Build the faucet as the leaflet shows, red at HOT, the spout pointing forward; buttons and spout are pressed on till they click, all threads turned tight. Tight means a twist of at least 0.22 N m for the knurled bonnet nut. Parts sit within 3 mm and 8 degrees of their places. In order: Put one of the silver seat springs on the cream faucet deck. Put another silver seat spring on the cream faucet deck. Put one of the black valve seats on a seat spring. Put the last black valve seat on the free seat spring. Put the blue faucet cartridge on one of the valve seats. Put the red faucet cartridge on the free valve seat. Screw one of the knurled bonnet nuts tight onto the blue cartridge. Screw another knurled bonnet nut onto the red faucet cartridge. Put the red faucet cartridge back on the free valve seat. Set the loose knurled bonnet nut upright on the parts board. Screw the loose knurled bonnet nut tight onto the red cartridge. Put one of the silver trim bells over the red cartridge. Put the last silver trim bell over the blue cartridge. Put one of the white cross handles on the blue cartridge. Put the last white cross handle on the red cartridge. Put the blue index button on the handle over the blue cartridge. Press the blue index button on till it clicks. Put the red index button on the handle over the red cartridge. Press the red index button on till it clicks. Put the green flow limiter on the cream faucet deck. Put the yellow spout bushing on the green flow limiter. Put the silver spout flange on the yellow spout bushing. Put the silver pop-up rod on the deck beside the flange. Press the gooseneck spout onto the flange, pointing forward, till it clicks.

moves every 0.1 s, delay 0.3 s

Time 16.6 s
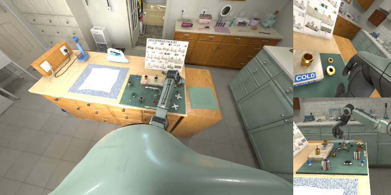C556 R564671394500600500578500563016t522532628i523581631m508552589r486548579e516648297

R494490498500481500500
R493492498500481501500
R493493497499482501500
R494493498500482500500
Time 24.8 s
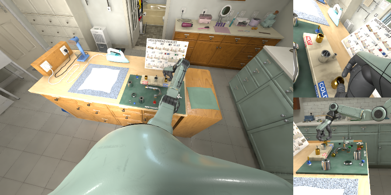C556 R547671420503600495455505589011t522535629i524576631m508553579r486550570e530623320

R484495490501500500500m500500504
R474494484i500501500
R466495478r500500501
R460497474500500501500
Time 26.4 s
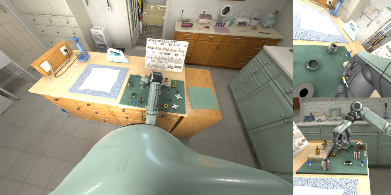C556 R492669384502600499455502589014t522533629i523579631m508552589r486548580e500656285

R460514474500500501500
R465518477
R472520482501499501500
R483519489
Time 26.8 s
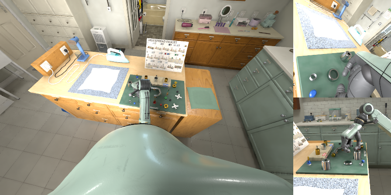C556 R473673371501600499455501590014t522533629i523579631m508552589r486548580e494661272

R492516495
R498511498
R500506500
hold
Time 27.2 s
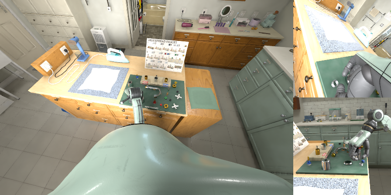C556 R463681365501600500455500589014t522533629i523579631m508552589r486548580e493663264

R500500500
hold
hold
R500507500
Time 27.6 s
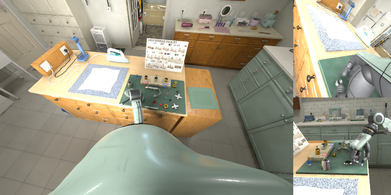C556 R462684364500600500455500589014t522533629i523579631m508552589r486548580e494663263

R500512499
R500509499
hold
R500500500
hold
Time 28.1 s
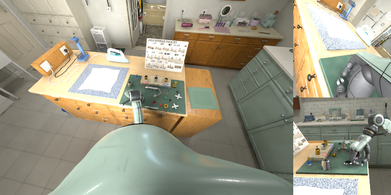C556 R462687364500600500455500589014t522533629i523579631m508552589r486548580e494663261

Rt500502500i500498500
Rt500505500i501495500
Ri501495500
Ri501495500
Rt500502500i500495500
Rt500497500i500499500
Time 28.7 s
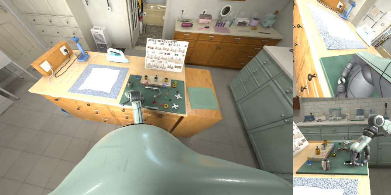C556 R462687364500600500455500589008t522537629i524575631m508552589r486548580e494663261

Rt500499499i500498499m500500499r500500499
Rt500501498i500498498m500500496r500500496
R501499501i500497498
R503493506t501503499i501496499m500500496r500500496
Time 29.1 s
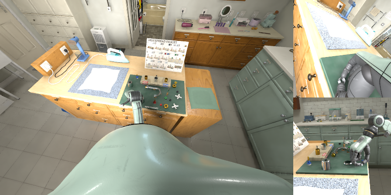C556 R462687364500600500455500589008t522536629i524573631m508552589r486548580e494663261

R507486513m500500496r500500497
R513482524t500503500m500500496r500500497
R519482534m500500496r500501497
R524483542t500504499i500496498m500500496r500501497
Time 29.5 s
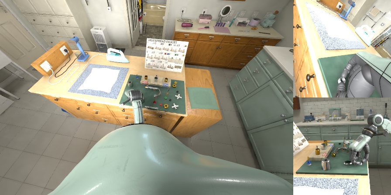C556 R464684367500600500455500589006t523537628i524571630m508553584r486548575e494663265

R525484544r500501497
R525485545
R525486545m500501499r500501498
R526487546
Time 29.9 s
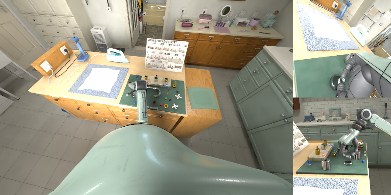C556 R473676384500600500455500589006t522537629i524571630m508553579r486549571e495657283

R526489546
R526490546
R525491545
R524493542
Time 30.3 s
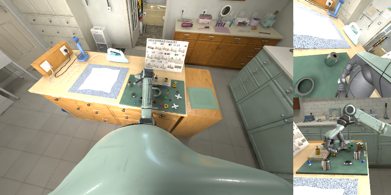C556 R485671404500600499455501589006t522537629i524571630m508553578r486550569e499648301

R521495538
R515499528
R509503517
R504504508
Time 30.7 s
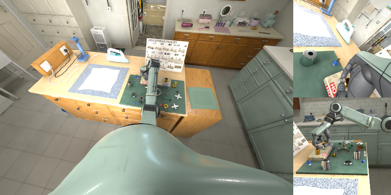C556 R495668423500600499455501589006t522537629i524571630m508554578r486550569e505634317

R501503502
hold
hold
hold
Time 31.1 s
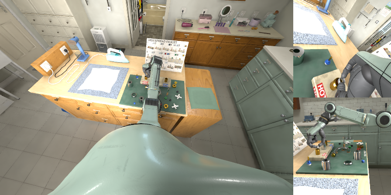C556 R498669428500600500455500589006t522537629i524571630m508554578r486550569e506631320

R499502501
R499505501
R500505501
R500505500
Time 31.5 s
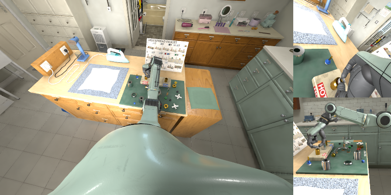C556 R498670428500600500455500589006t522537629i524571630m508554578r486550569e506631320

hold
hold
R500500500
hold
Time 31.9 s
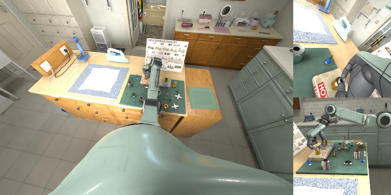C556 R498671428500600500455500589006t522537629i524571630m508554578r486550569e506631320

Ri500497499
Rt500501500i500499500
R500501500t500499500i500501500
hold
Rt500499500i500501500
Rt500499500i500502500
R500500500t500498500
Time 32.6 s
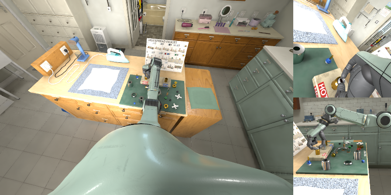C556 R498672428500600500455500589008t522536629i524572630m508554578r486550569e506631320

R500499500t500498500i499503501
R500498500
R500498500t500501500i500501500
Rt500502500i500502500m500499504r500499504
Rm500500507r500499506
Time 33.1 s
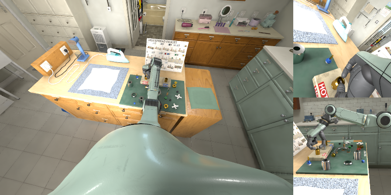C556 R498671428500600500455500589011t522534629i524574630m508554578r486550569e506631320

Rt500502500m500499509r500499507
R501498500t500499500i499502500m500500507r500499506
R505492497500499500500t500498500i499503500r500499505
R511486494500498500500m500500502
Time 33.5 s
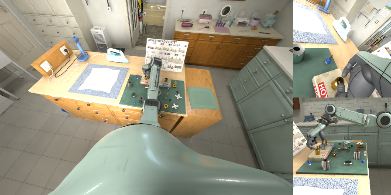C556 R498671428500600500455500589010t522535629i524576631m508553583r486549574e506631320

R525486488500496500500
R538489482500495500500m500500501
R546495478499495500500
R548500477499495500500
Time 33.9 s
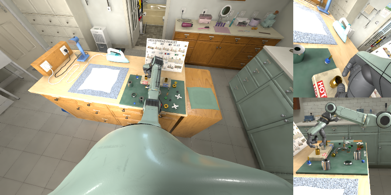C556 R502667426500600500453500588013t522534629i523579631m508552589r486548579e509631319

R548504476499495501500
R548506476500495500500
R548507477500495500500
R548509477499495500500
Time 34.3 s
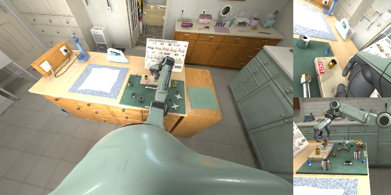C556 R522665417500600500446500584013t522534629i523579631m508553589r486548579e519633315

R548510477499495500500
R547512477499495500500
R547514478500496500500
R545516478500496499500
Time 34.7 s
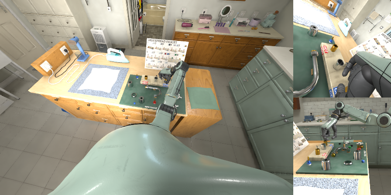C556 R543669406500600500440500580013t522534629i523579631m508553589r486548579e530634310

R541518480499495499500
R535519483499495500500
R524518489500496500500
R512515494
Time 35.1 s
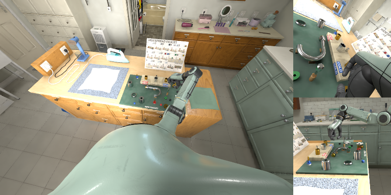C556 R563676397500600500434500575013t522534629i523579631m508553589r486548579e541631307

R504509498500499499500
R501505499
hold
hold
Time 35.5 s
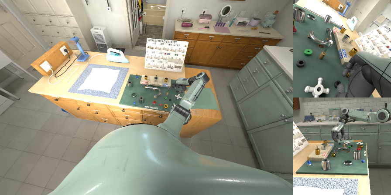C556 R572683392499600500430499572013t522534629i523579631m508553589r486548579e545628306

hold
R499507500
R499513500
R499509500
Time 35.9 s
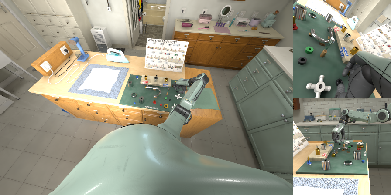C556 R573684392500600500430500572013t522534629i523579631m508553589r486548579e545628306

hold
R500500500
hold
Rt500502500i500498500
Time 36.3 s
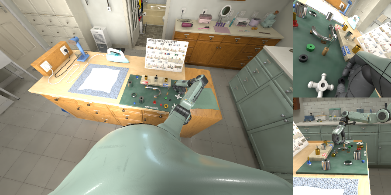C556 R572687392500600500430500572013t522534629i523579631m508553589r486548579e545629306

Rt500505500i501495500
Ri501495500
Ri501495500
Ri500495500
Rt500498499i500498499
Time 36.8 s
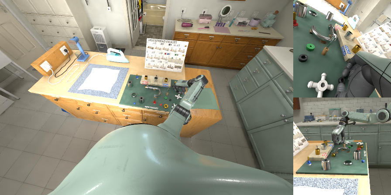C556 R572687392500600500430500572008t522538629i524575631m508553589r486548579e545629306

Rt501500498i501497498m500500497r500501497
Rt501501498i501498498m500500496r500500496
R499499501t501504499i501497499
R496493504i500497499m500500496r500500497
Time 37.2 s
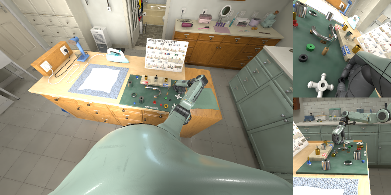C556 R572687392500600500430500572008t522536628i524573631m508553589r486548579e545629306

R492486508m500500496r500500497
R486480515m500500496r500500497
R480476522i500497499m500500496r500501497
R475474527t500504499m500500496r500501497
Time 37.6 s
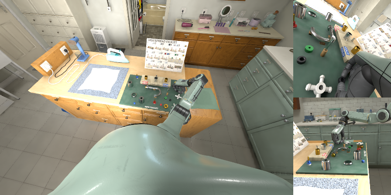C556 R571684394500600500430500572006t523537628i524572630m508553583r486549574e544628307

R473474529
R472476530i501496499m500501498r500501498
R471478531
R473484529
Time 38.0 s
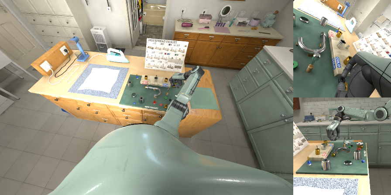C556 R561673405500600500430500572006t522538628i524572630m508553579r486549571e540623314

R477492526
R485501517
R492507508
R497508503
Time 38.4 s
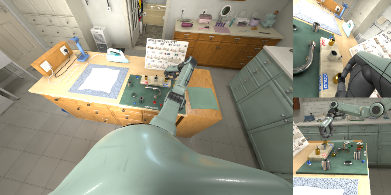C556 R549667418500600499430500572006t522538629i524572631m508554578r486550570e536615323

R500504501
R500501500
hold
hold
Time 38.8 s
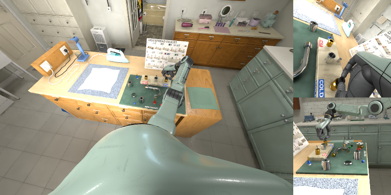C556 R547669420500600500430500572006t522538629i524572631m508554578r486550570e535613325

hold
R501503500
R502505500
R501505500
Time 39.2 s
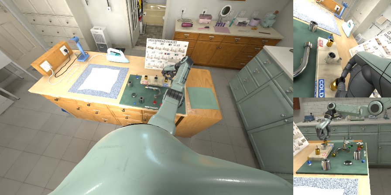C556 R547669420500600500430500572006t522538629i524572631m508554578r486550570e535614324

R500504500
R500503500
R500501500
hold
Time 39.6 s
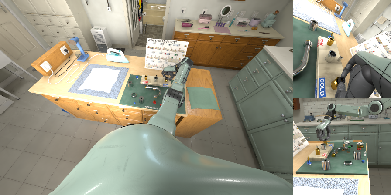C556 R547671420500600500430500572006t522538629i524572631m508554578r486550570e535613324

hold
R500501500t500502499i500498499
R500502500t500501500i500499500
Rt500499500i500501500
